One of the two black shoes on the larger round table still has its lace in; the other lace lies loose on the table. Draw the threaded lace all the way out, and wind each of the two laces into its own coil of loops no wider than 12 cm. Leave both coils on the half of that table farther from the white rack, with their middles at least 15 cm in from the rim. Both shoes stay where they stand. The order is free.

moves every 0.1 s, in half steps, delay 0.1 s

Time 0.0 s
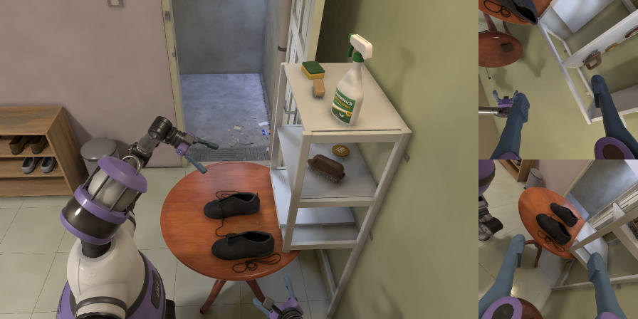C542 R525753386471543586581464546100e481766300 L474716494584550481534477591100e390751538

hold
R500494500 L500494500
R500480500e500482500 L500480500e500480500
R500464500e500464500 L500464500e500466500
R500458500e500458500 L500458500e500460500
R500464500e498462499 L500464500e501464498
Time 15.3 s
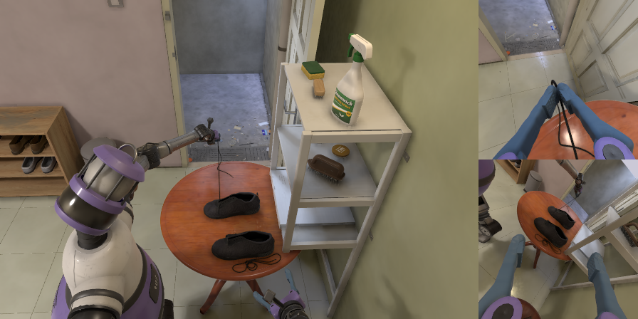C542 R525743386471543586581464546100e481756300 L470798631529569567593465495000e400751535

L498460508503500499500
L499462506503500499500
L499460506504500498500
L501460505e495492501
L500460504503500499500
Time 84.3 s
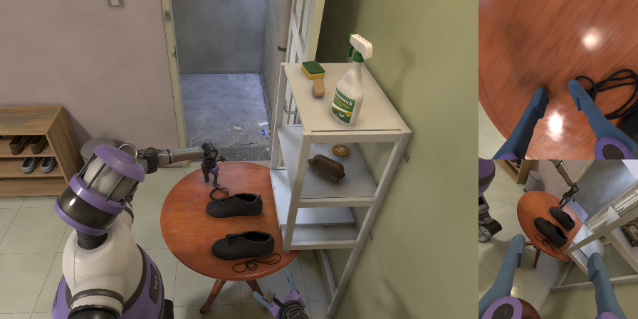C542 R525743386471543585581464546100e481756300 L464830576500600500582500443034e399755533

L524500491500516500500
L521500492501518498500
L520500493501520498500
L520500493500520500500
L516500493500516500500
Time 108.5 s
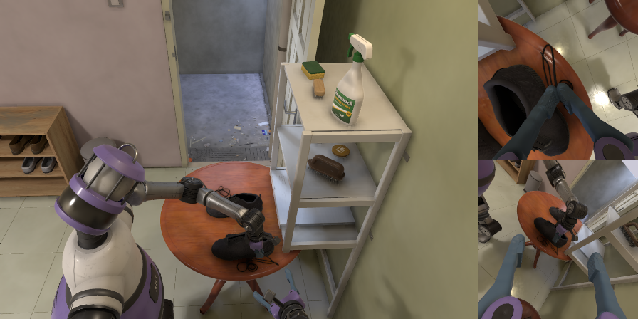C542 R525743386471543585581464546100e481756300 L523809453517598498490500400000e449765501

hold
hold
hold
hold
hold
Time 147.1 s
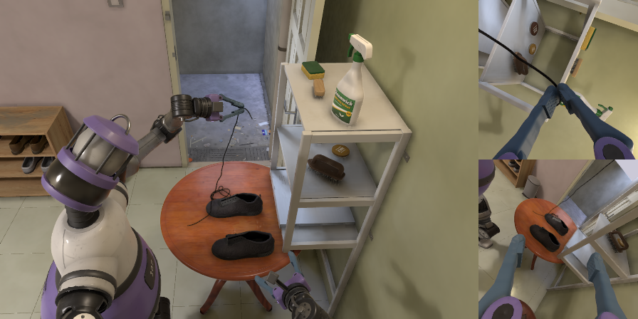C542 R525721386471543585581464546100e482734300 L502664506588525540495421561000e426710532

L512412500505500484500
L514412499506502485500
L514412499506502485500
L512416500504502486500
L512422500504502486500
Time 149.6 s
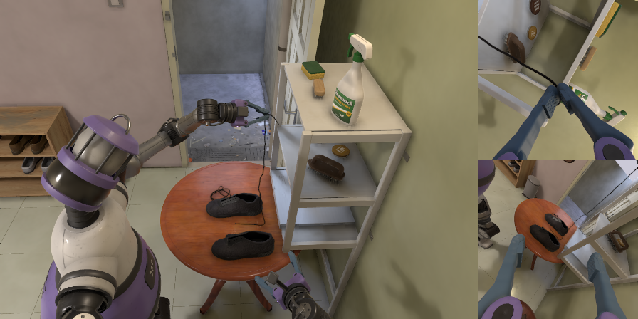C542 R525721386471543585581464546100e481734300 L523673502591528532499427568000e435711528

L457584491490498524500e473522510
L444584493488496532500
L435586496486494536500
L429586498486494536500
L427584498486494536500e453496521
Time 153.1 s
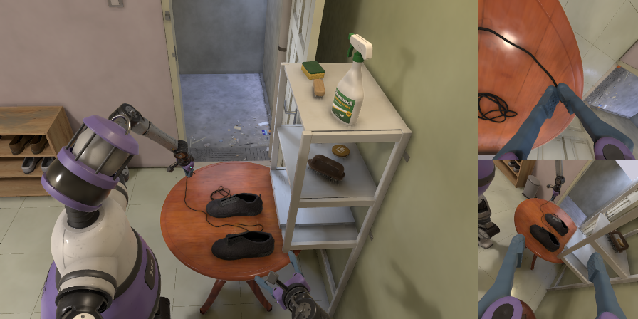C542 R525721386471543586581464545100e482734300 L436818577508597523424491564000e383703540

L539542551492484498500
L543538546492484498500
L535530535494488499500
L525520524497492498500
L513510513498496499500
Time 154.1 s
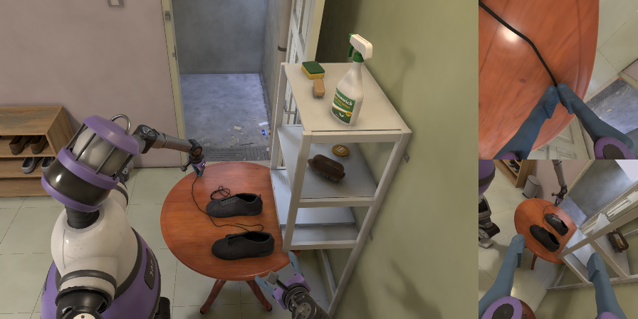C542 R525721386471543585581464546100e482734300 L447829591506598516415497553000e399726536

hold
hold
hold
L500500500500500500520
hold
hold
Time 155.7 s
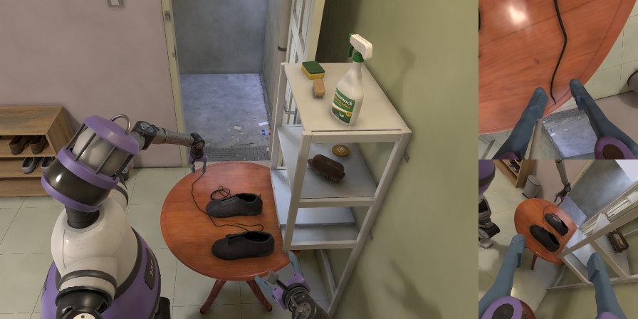C542 R525721386471543585581464546100e482734300 L446821589498600508401499489038e398722537

L499496490490400494500
L499496490492400493500
L499498490496398495500
L499498490498398499500
L498500492500398500500
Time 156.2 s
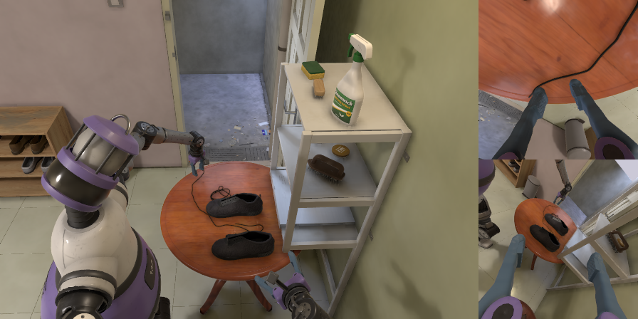C542 R525721386471543586581464546100e482734300 L446820586500600500453500412038e399723537

L500500493500400500500
L500502493500406500500
L500502493500416500500
L499502495500436500500
L499500497500460500500
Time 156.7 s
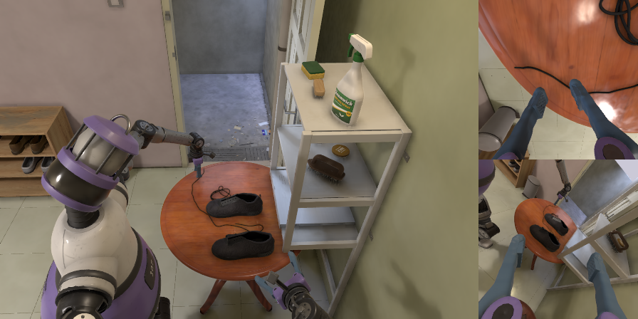C542 R525721386471543585581464546100e482734300 L446821584500600500540500409038e397721537

L499500497500480500500
hold
hold
hold
L497508494498506499500
L491516488498510499500
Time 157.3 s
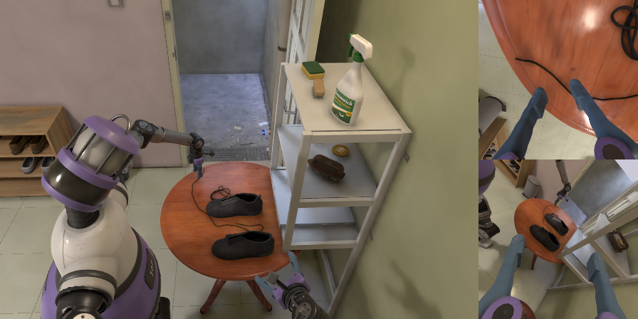C542 R525721386471543585581464546100e482734300 L445821584500600500548500412038e397721538

L486524480500516500500e496498502
L483530478502522501500e499494502
L489530484500522500500e501506498
L495524492500520500500
L499520497500516500500
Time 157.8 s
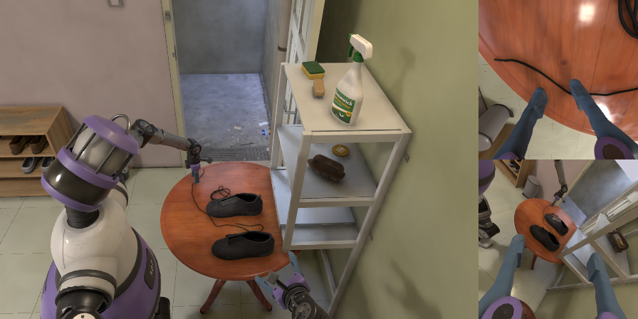C542 R525721386471543586581464546100e481734300 L442827579500600500534500406038e396721537

L500514500500518500506
L499508497500550500500
L498502496500586500500
L498500496500600500500
L499500495500604500500
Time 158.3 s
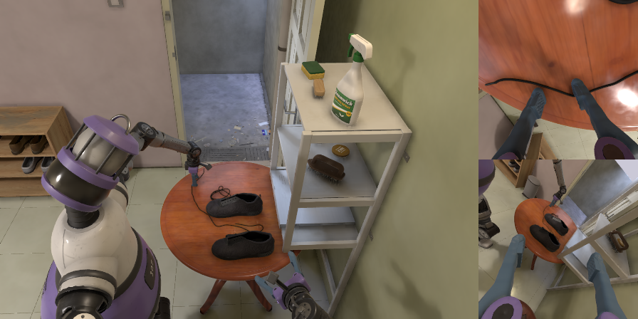C542 R525721386471543585581464546100e482734300 L442830578500600500482500402044e397723537

L496500495500604500500
L493500496500604500500
L496500495500604500500
L496500495500604500500
L493500496500604500500
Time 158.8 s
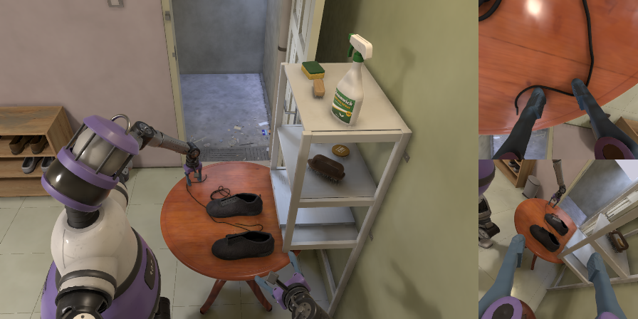C542 R525721386471543586581464546100e482734300 L441830577500600500408500461044e395723537

L493500496500604500500
L496500495500604500500
L496500495500604500500
L494500494500604500500
L493500491500604500500
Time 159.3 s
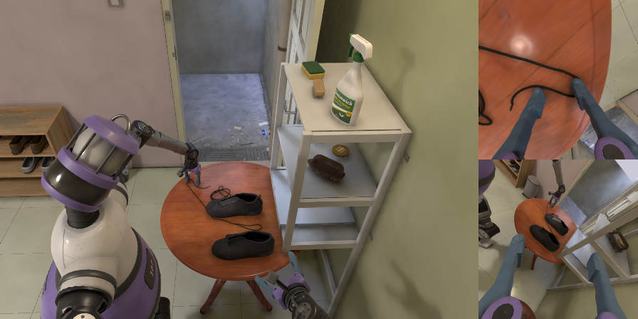C542 R525721386471543585581464546100e482734300 L439830576500600500412500547044e393722537

L493500489500604500500
L492500486500604500500
L493500484499604502500
L495500485499604502500
L492500486500604500500
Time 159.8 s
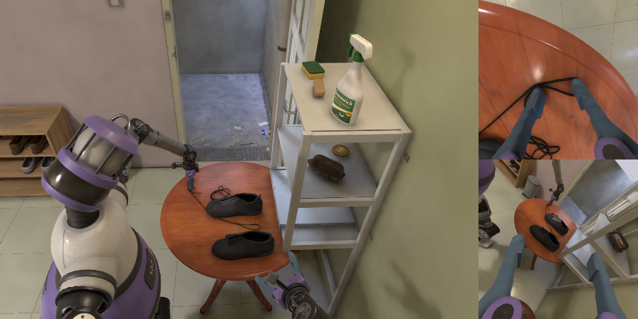C542 R525721386471543586581464546100e482734300 L437830572500600500491500600044e391720538

L493500484498604499500
L493500484500604500500
L493500484500604500500
L493500484500604500500
L492500486500604500500
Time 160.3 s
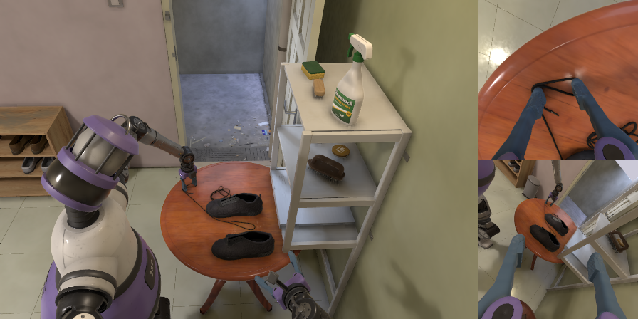C542 R525721386471543586581464546100e482734300 L435830568500600500579500562044e389717538

L495500485500604500500
L495500485499604502500
L492500486499604502500
L493500484500604500500
L493500484500604500500
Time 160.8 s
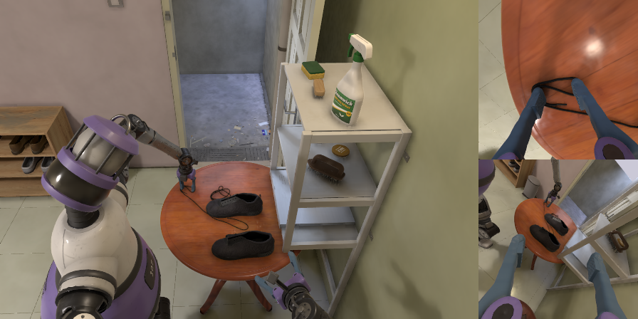C542 R525721386471543585581464546100e482734300 L433830564500600500591500459044e387714539

L495502485500596500500
L496502491500558500500
L498500496500520500500
hold
hold
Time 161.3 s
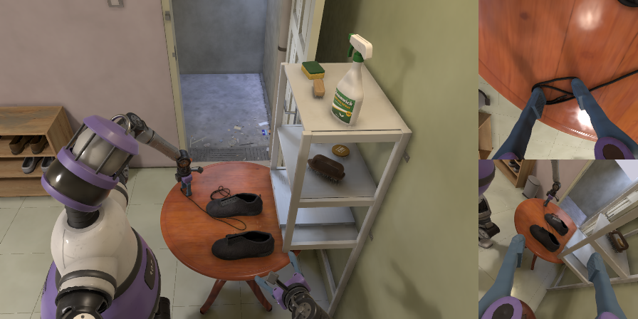C542 R525721386471543586581464546100e482734300 L432830561500600500555500416044e386713539

hold
hold
hold
hold
L500500500500486500490
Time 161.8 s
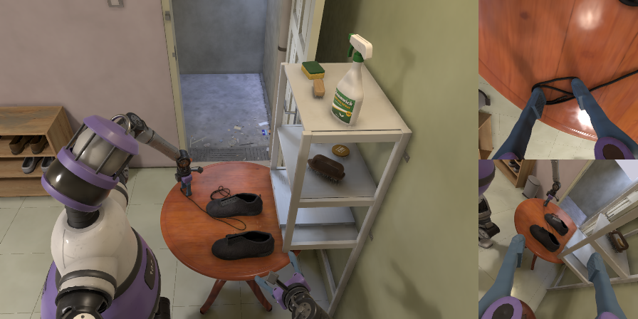C542 R525721386471543586581464546100e482734300 L432830561500600500555500417044e386713539

L500500500500476500490
L500500500500482500490
L500498500500494500492
L500484500
L503466502
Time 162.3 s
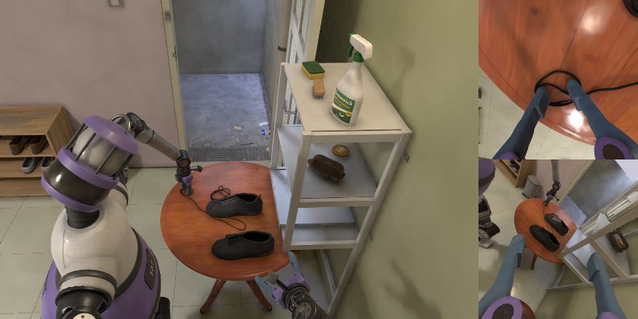C542 R525721386471543585581464546100e482734300 L432830561500600500565500424030e386713539

L513454510
L519456516
L514474511
L504492505
hold
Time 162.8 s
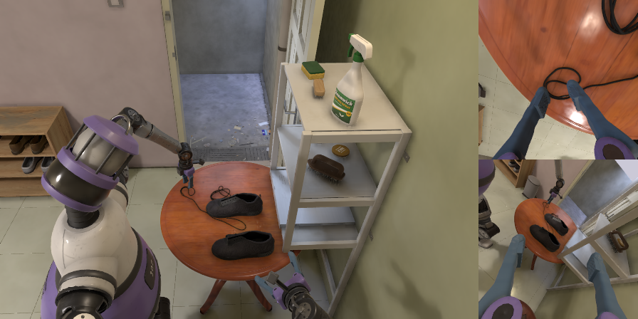C542 R525721386471543586581464546100e482734300 L435820563500600500565500424030e385707539

hold
L500500500500456500497
L500500500500412500500
L500500500500398500500
L500500500500398500500
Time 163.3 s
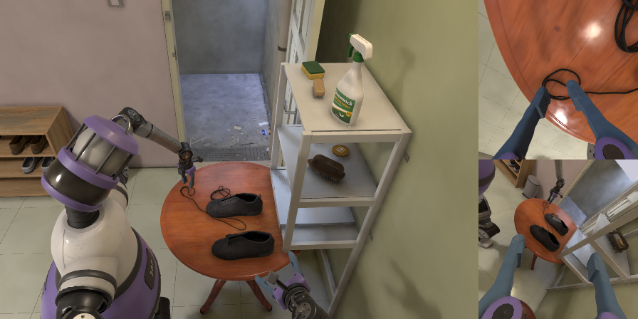C542 R525721386471543585581464546100e482734300 L435820564500600500586500448027e385707540

L500500500500398500500
L500500500500398500500
L500500500500396500500
L500500500500396500500
L500500500500398500500
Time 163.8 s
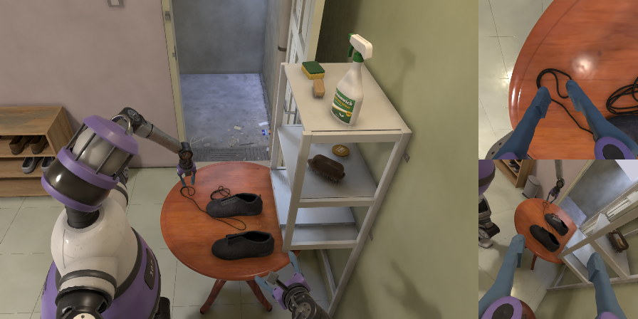C542 R525721386471543585581464546100e482734300 L435820564500600500591500542027e385708539

L500500500500398500500
L500500500500396500500
L500500500500396500500
L500500500501398498500
L500500500501398498500
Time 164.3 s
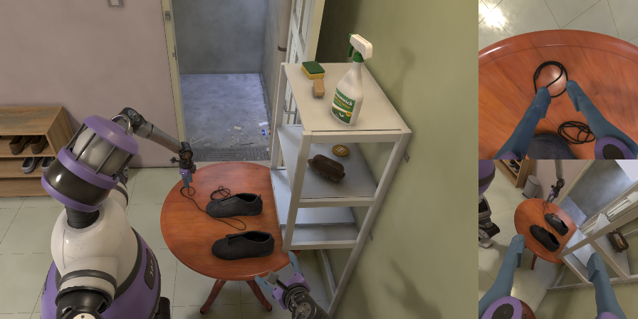C542 R525721386471543585581464546100e482734300 L435820564500600500505500600027e385708539

L498500499500398500500
L500500500500398500500
L500500500500396500500
L501502498500402500500
L500512493500432500500
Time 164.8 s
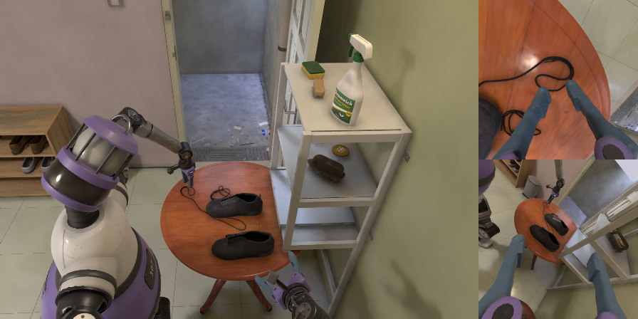C542 R525721386471543585581464546100e482734300 L435820564500600500427500568027e385707539

L496524486500466500500
L496532484500480500500
L497534485500486500500
L497532489500496500500e514518499
L498526496500512500517e514514499
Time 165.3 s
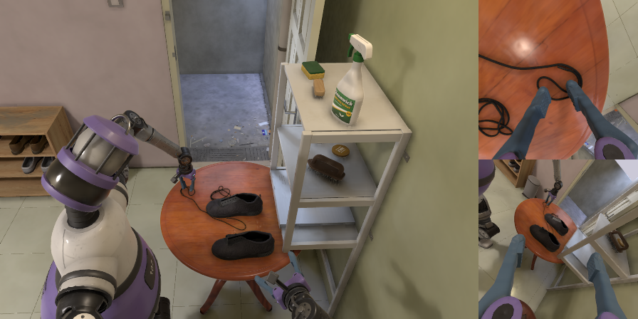C542 R525721386471543585581464546100e481734300 L434828560500600500406500535027e387712539

L502514501500548500500e505510499
L497506501500582500500
L499500502500596500500
L498498499500598500500
L498500499500598500500
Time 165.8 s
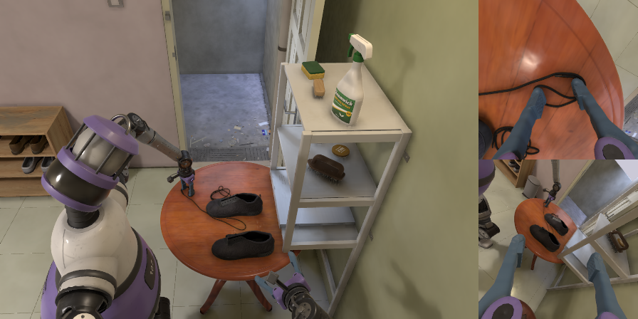C542 R525721386471543585581464546100e482734300 L434830560500600500444500583044e387714539

L499500502500598500500
L499500502500598500500
L500500500500598500500
L500500500500598500500
L500500500500598500500
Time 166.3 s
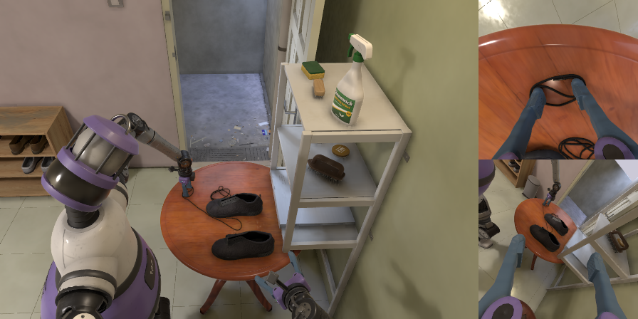C542 R525721386471543585581464546100e482734300 L434830560500600500534500594044e387714539

L500500500500598500500
L500500500500598500500
L500500500500598500500
L500500500500598500500
L500500500500598500500
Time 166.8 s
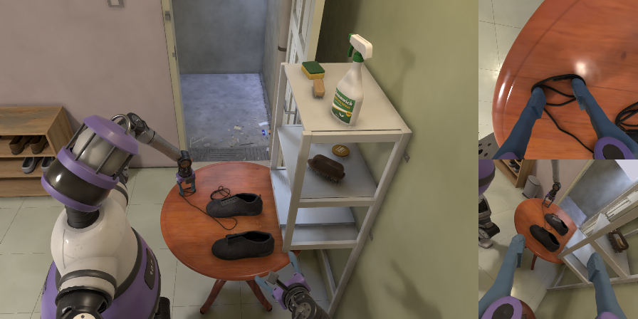C542 R525721386471543585581464546100e482734300 L434830560500600500593500538044e387714539

L500500500500598500500
L500500500500598500500
L500500500500598500500
L500500500500598500500
L500500500500592500500
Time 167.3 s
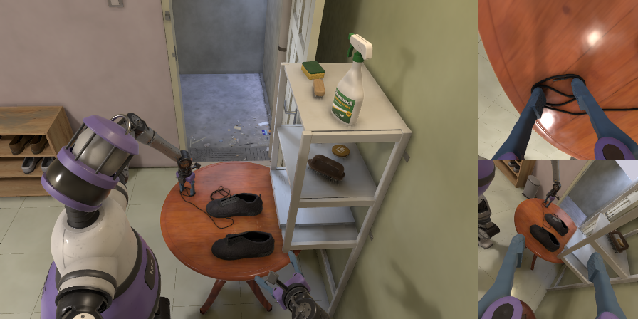C542 R525721386471543585581464546100e482734300 L434830560500600500580500440044e387714539

L500500500500558500500
hold
hold
hold
L500500500500500500500
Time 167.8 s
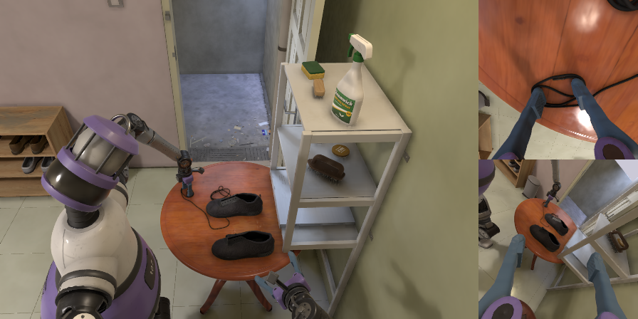C542 R525721386471543585581464546100e482734300 L434830560500600500555500416044e387714539

hold
hold
hold
hold
hold
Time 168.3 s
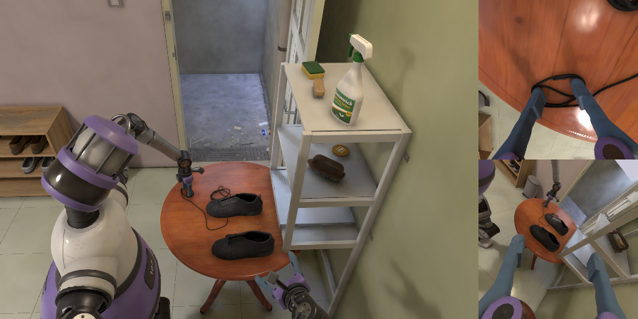C542 R525721386471543585581464546100e482734300 L434830560500600500555500416044e387714539

hold
hold
hold
hold
hold
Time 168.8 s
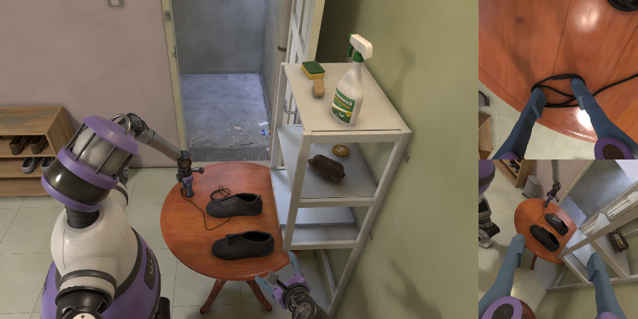C542 R525721386471543585581464546100e482734300 L434830560500600500555500416044e387714539

hold
hold
hold
L500500500500486500490
L500500500500476500490
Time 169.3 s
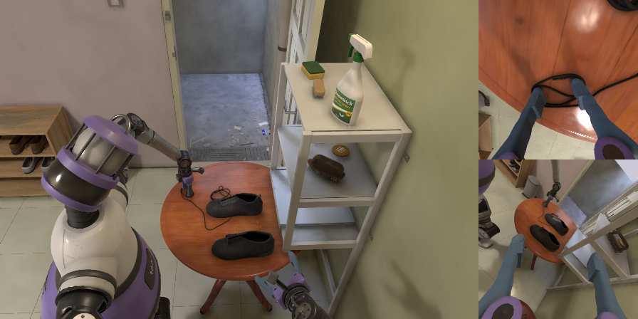C542 R525721386471543585581464546100e482734300 L434830560500600500555500416044e387714539

L500500500500482500490
L500498500500494500490
L500482500500500500496
L502466501
L511456509
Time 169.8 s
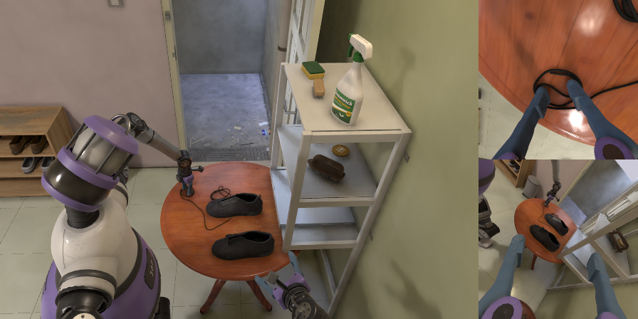C542 R525721386471543585581464546100e482734300 L434829560500600500564500423030e386712539

L519456516
L515472514
hold
hold
L500500500
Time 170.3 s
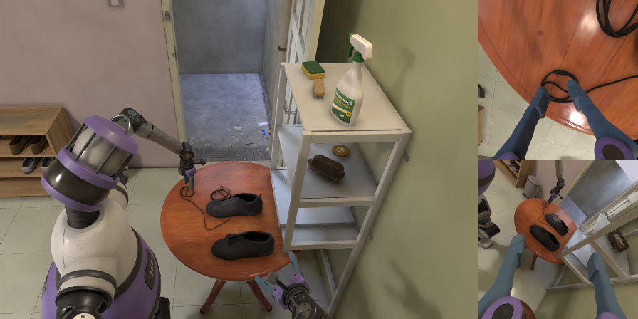C542 R525721386471543585581464546100e482734300 L437820562500600500564500423030e385708539

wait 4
Le495506497
hold
hold
Le494508499
hold
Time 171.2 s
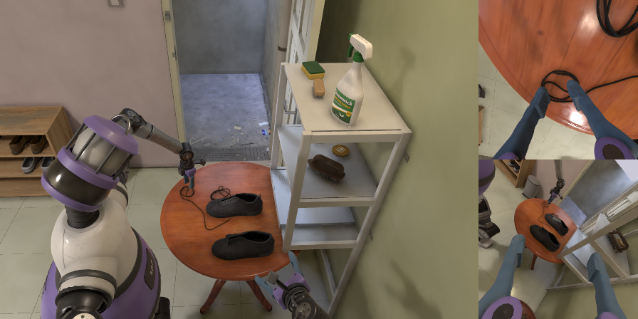C542 R525721386471543585581464546100e482734300 L437820563500600500564500423030e385709539

Le488510497
hold
Le492514498
Le484518495
Le481524493
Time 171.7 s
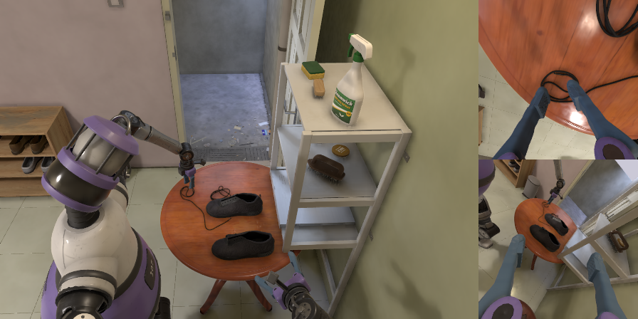C542 R525721386471543586581464546100e482734300 L437820563500600500564500423030e381713538

Le479526492
Le478536490
Le476544486
L500500500500486500497e477542484
L498502499500448500500
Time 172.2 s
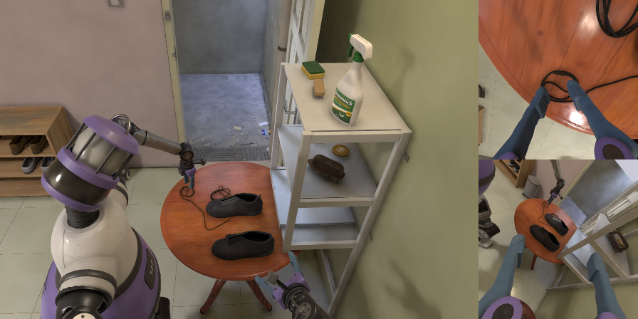C542 R525721386471543586581464546100e481734300 L437820563500600500564500423030e376720536

L500500500502414501500e492518493
L503500499500402500500
L500500500500400500500
L500500500500398500500
L500500500500398500500e494514494
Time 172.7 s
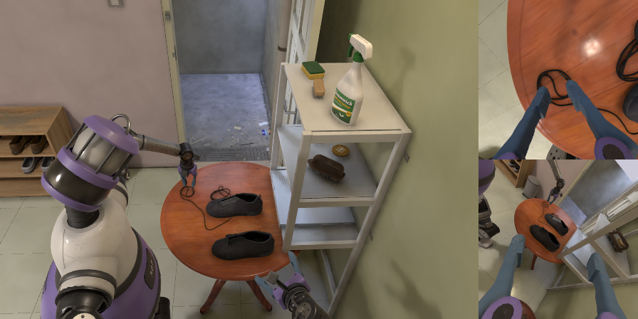C542 R525721386471543585581464546100e481734300 L437820563500600500600500497027e373726534

L500500500500400500500
L500500500500398500500e493520491
L500500500500398500500
L502500501500400500500
L500500500500400500500e494520490
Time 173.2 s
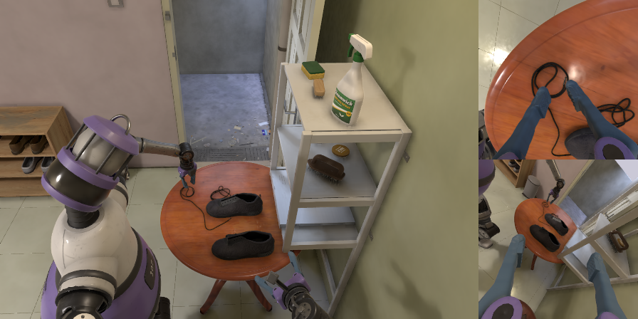C542 R525721386471543585581464546100e482734300 L437820562500600500559500581027e371731531

L500500500500398500500
L500500500500398500500
L500500500500400500500e495526485
L500500500500400500500
L500500500500398500500
